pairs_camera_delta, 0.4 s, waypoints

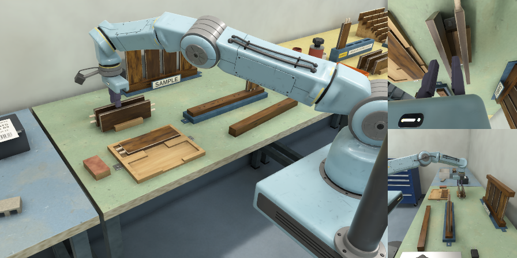R -252 -93 1065, -2 85 53, -59 -44 68, 25. Base. Camera 592, 2 -84 -53

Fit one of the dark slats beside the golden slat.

position x=+0 y=+45 z=+22 rotation rx=+0.4 ry=-0.2 rz=+0.3 | base forward=+0 left=+0 turn_left=+0.0
